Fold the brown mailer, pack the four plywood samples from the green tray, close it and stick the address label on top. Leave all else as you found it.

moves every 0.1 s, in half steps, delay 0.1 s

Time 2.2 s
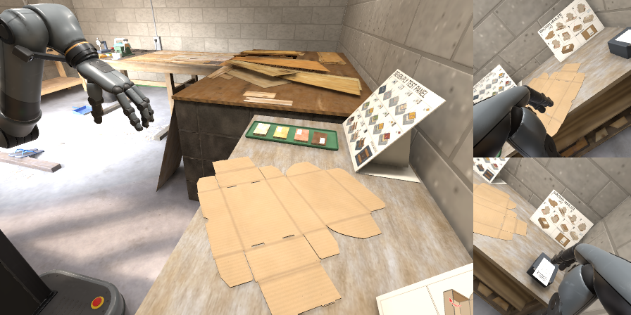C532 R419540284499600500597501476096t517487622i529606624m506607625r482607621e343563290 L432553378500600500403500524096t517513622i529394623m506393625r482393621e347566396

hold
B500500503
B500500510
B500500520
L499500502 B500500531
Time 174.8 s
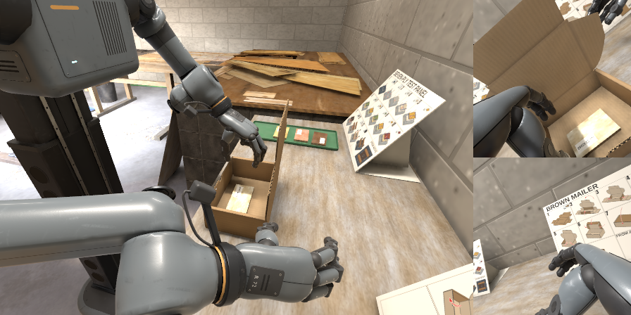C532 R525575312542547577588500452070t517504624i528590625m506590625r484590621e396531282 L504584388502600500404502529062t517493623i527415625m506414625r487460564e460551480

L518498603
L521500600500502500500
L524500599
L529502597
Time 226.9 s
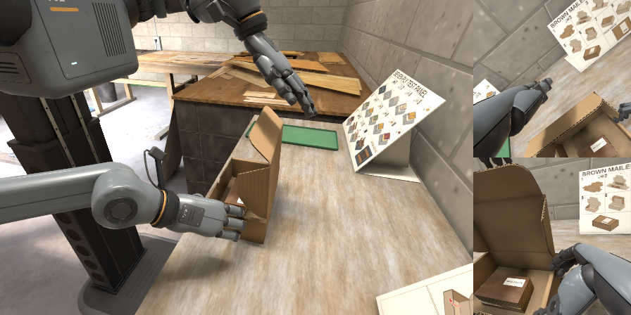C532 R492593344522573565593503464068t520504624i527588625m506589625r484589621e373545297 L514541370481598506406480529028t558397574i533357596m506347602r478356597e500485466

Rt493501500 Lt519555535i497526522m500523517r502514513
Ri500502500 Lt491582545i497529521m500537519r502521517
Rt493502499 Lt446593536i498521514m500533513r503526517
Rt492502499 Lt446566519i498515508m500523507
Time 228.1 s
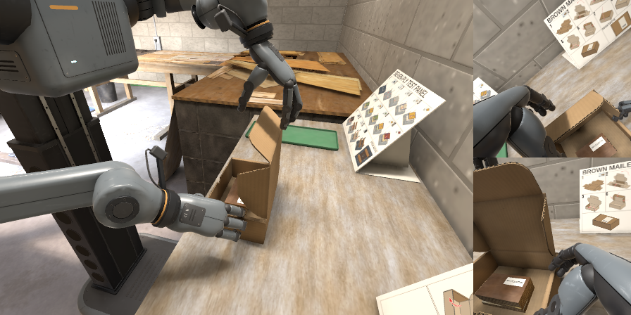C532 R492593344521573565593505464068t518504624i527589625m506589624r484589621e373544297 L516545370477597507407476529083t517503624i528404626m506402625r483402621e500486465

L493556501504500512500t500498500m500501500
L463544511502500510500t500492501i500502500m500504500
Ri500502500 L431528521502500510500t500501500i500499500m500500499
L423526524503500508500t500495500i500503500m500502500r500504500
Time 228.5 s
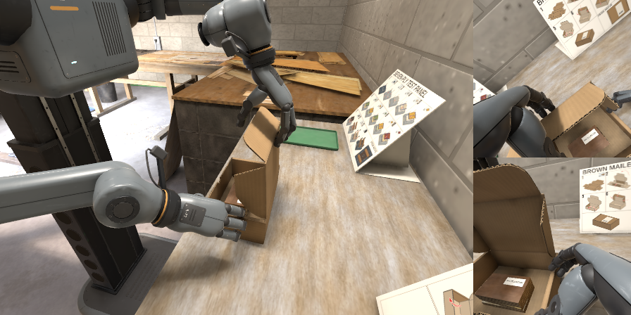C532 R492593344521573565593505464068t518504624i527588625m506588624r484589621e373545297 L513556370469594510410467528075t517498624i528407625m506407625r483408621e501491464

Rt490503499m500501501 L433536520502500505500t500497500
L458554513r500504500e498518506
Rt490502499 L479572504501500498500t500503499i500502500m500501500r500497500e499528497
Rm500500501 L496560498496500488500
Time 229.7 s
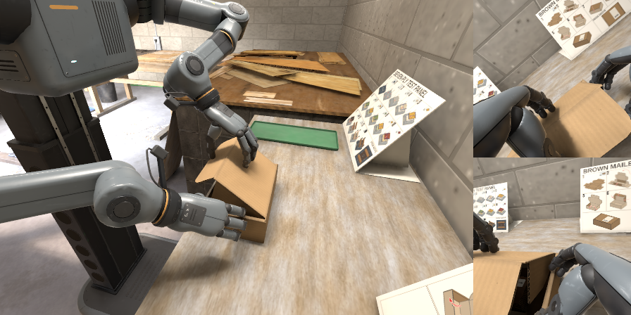C532 R492593344520573565593505465068t517505624i527589624m506589624r484589621e374544296 L497578375501600500405501530076t517500623i528408625m506408624r483408621e498506467

Ri500501500 L512512496t500497501e502500494
Le501500498
L508502497500500500500t501495501
Rm500500501 L508504497t501494501
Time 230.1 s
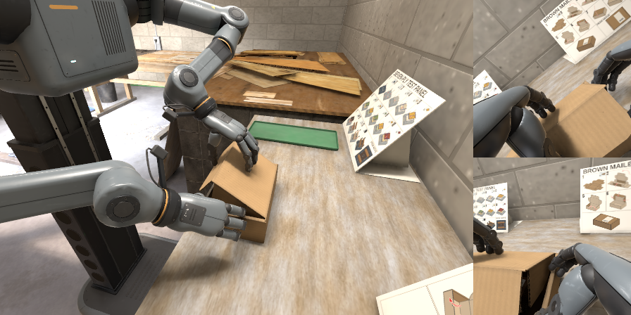C532 R492593344521573565593505465068t517505624i527589624m506589625r484589621e374544297 L498581375508600497405509529078t516502623i528408625m506408624r483408621e498508466

Rt496501499i500499500m500499500 L512512496501498498500t501493500
Rt499504500i500496501m500498500 L520524493501494498500
Rt500507500i500495501m500497500 L523526492t501493500
Rt499506500i500496500 L523522492t501493501
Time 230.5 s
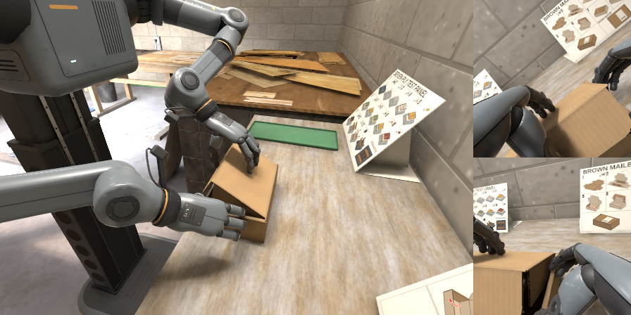C532 R492593344521573565593505465068t518505624i527589624m506589625r484589621e374544297 L499583375509600498404509528076t516501623i528408625m506408624r483408621e498510465

Rt499504500i500495500r501493500 L512520496498500495500t502492501i500501500
Rt498503500i500496500m500498500 L501522498495500485500
Rt498502500 L493522501496498483500
Ri500497500 L490520502496498488500t503494501i500499500m500500501r500499500
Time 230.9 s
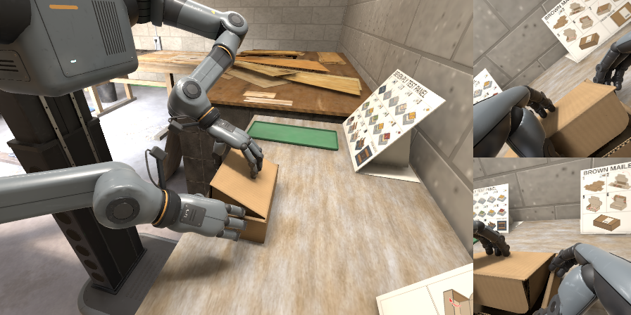C532 R492593344521573565594504465068t519504624i527589625m506589624r484584621e374544297 L501587374514599496405514527076t516500623i528408625m506407624r483408621e497513464

Rt498501500m500499500 L491512501500500504500t503498502i500497501m500497501r500496500
L493504501506500522500e505484504
Ri500499500m500501500r499507500 L486492503509500530500t502499501
L474486506509500532500t500502500i500499500m500500501
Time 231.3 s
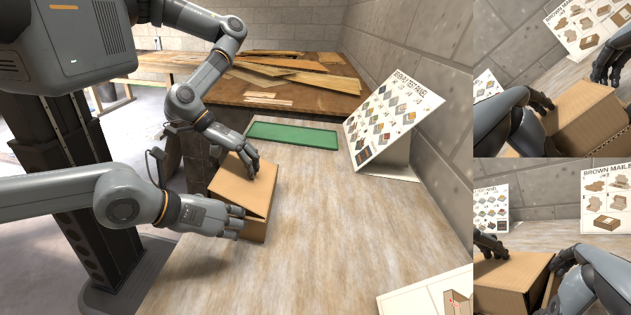C532 R492593344521573565594504465068t519504623i527588625m506588624r484582621e374544297 L499588375513599496405513527080t518498625i528402625m506401624r483405621e497514464

L476488505505502524500t499499500i500504501m500504500
R496524498m500501500 L486498503504502512500t499495500i499507501m500507500
Lt499493500i499508501
Lt499493500i499508501
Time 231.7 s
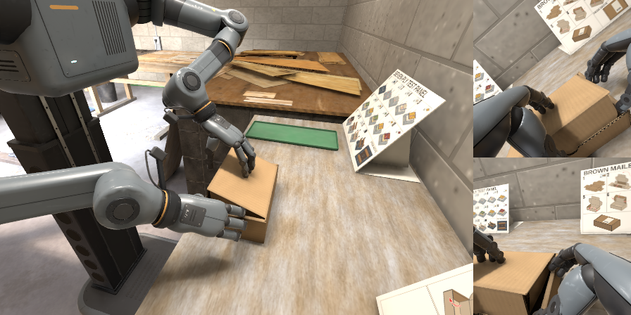C532 R492593344521573565594504465068t519504623i527588624m506588624r484589621e374544297 L495585376499600500404499527083t518498625i528400625m506397624r483404621e497510466

Lt499495500i499508501m500507501
R497522497i500500501 Lt499510499i500502500m500505501
R496508494t498501500i500501500 Lm500506501
R496490490498504506500t498499500i500502500m500503500r500502500
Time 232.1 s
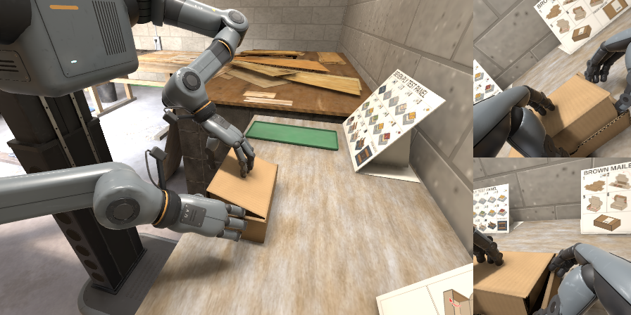C532 R492593344521573565594504465068t519504623i527588625m506588624r484589621e374544296 L494585376498600500404498527073t517492625i528405625m506401624r483404621e497510466

R497476481t498497500i500503500m500504501r500503500 L498510499503500508500m500506500
R496466474t499497500r500503500 L497514501504500512500m500505500
R489460463t499498500m500502500 L495518502505500515500m500505500
R486452451500502500500t499503500i500498500m500498500r500499500 L492520503505500515500
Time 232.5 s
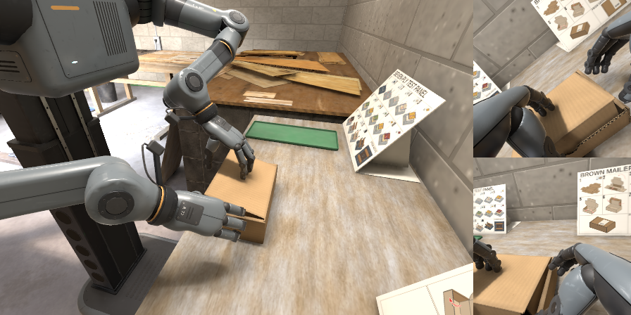C532 R491590341520574564593505464072t517503623i528591625m506592625r483591621e372541294 L494586376495600501404495527082t516502624i528405625m506403624r483404621e497511466

R482448438t500509500i499492500m500492500r501493500 L495522502504500512500m500505501
R480448433t500513500i499489500m500488500r501489500e487400447 L497522501
R488464456t500512500i499489500m500488500r501489500e496424464 L497516501500500504500m500502501
Rt500511500i499489500m500488500r501488500e501472487 L497508501
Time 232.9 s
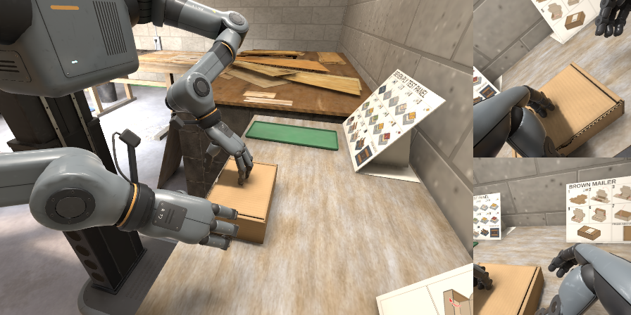C532 R488579329521574564593505463065t517507624i527587625m506588625r484588621e368524284 L493590376486599504405486527080t516502624i528405625m506406624r483404621e497512466

R501500498t500510500i499488500m500488500r501488500 Lm500500501
Rt500509500i499488500m500488500r501488500
Rt500509500i499494500m500494500r501494500 Lm500499501
Rt500507500i499494500m500494500r501494500
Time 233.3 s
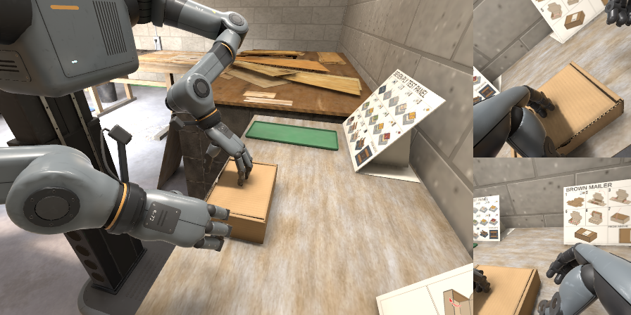C532 R487576325521574564593505463033t517521624i526571625m506571625r485572621e368520282 L493590376486599504405486527080t516502624i528405625m506406625r483404621e497512466

Rt500503500 L497510501
Rt500499500i500498500m500499500 L499512502m500498501
Rt500506499i500495499m500497499 L499514502
Rt500502500i500499500m500499500 Lm500497501
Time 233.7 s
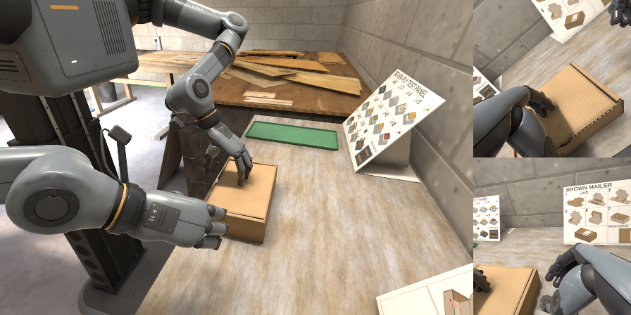C532 R487576325521574564593505463023t517527624i525566625m506566625r486566621e369520282 L493590376487599504405486527080t516502624i528405625m506406625r483404621e497512466

Rt500505499i500497499m500498499
Rt500499500i500501500m500501500 Lm500496501
Ri500501500 Lm500495501
R503500499
R506500492500500494500 Lm500494501
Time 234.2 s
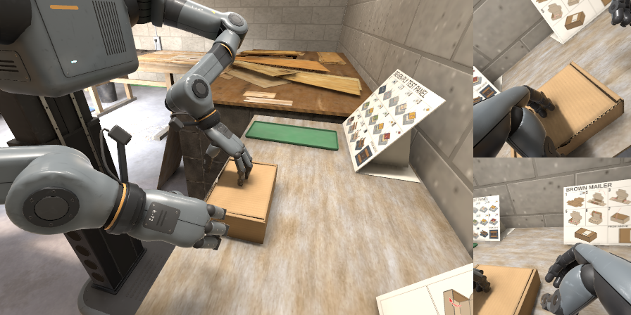C532 R487576325521574564593505463019t517529623i525564624m506565624r486566621e368520282 L493591376487599504405487527080t516502624i528405625m506406624r483404621e497512466

R511500479500502485500
R515500463497502475500 Lm500494501
R514498450492504466500 Lm500493501
R508500434488508460500
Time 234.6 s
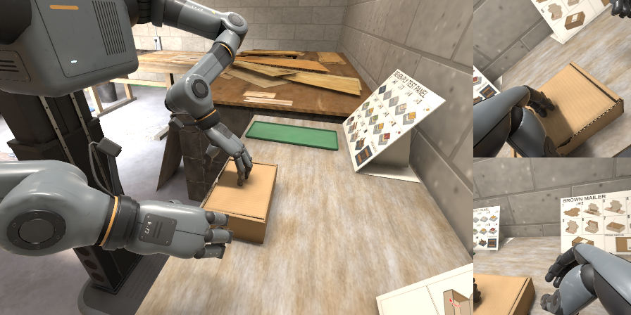C532 R489575319532572562592491462020t517529623i525565625m506565624r486566621e366522284 L493591376487599504405487527080t516502624i528405625m506406624r483404621e497512466

R494504420483510456500
R477508408476512453500 Lm500493501
R454512401468516452500 Lm500492501
R431516400463518454500
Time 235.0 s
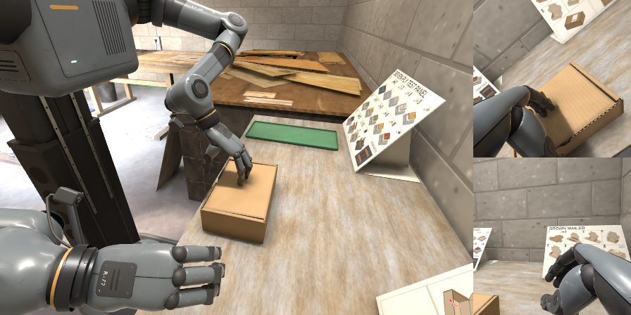C532 R488575303556566550583460460020t517529623i525565625m506565624r486566621e357529293 L493591376487599504405487527081t516502624i528405625m506406624r483404621e497512466

R409520406459518459500
R392524416456518465500 Lm500492501
R382524429456518471500 Lm500491501
R379522448457516478500
